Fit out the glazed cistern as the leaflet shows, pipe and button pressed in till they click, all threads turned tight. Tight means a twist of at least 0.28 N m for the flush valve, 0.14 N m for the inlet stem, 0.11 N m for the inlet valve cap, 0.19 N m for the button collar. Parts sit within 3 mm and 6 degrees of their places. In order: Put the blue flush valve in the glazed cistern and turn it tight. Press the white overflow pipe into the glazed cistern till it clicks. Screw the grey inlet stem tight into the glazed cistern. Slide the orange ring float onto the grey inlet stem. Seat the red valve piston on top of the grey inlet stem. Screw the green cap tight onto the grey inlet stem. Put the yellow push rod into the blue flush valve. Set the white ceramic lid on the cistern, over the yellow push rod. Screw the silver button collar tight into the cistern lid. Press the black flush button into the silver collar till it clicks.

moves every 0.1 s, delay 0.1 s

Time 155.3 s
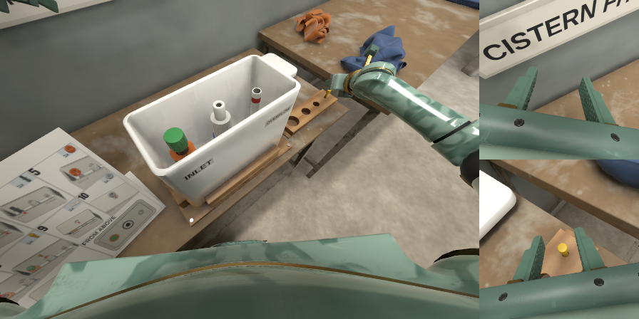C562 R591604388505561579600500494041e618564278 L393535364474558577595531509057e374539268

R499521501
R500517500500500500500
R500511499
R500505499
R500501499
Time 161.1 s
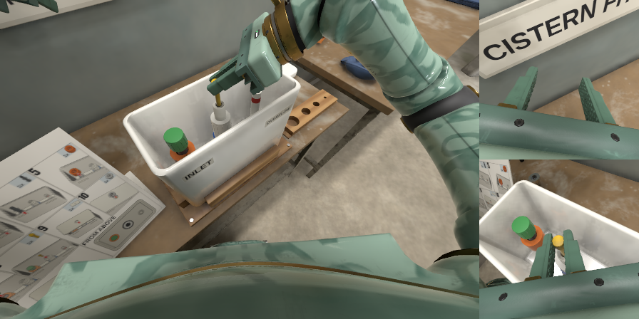C562 R487552317422562509511500599013e592554303 L393535364474558577595531509057e374539268

R500506499
R501505499
R501505500
R500505500
R500505499
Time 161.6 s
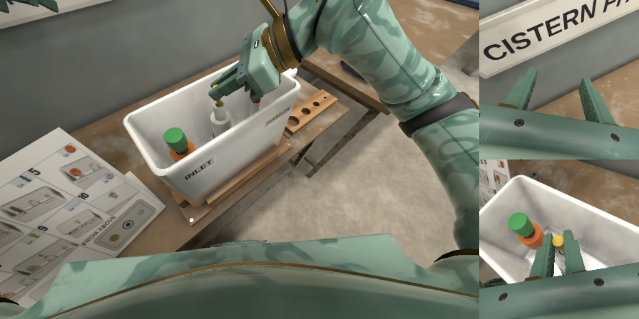C562 R487555317422562509511500599013e592556302 L393535364474558577595531509057e374539268

R500505499
R500505499
R500506500
R500506500
R500505500
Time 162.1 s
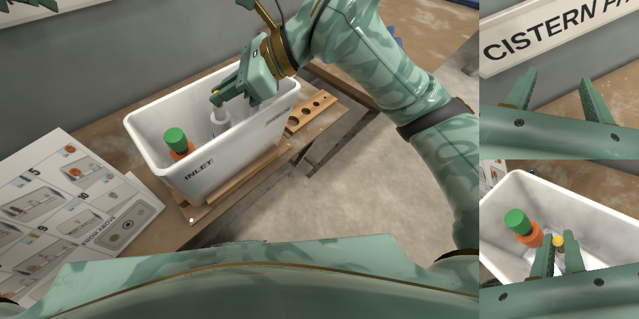C562 R487558317422562509511500599013e593558301 L393535364474558577595531509057e374539268

R501505499
R501505499
R500504500
R500504500
R500506500500500499500
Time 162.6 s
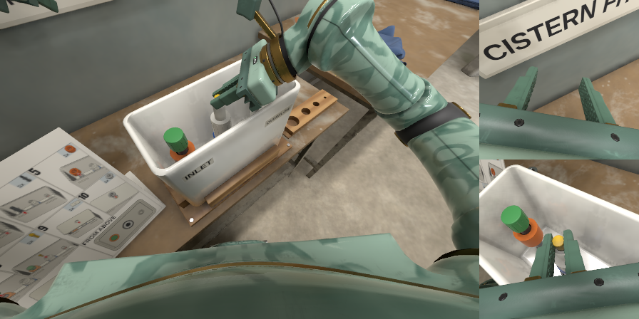C562 R487560317421561509511500599013e593560300 L393535364474558577595531509057e374539268

R500500500500500499500
hold
hold
hold
hold
hold
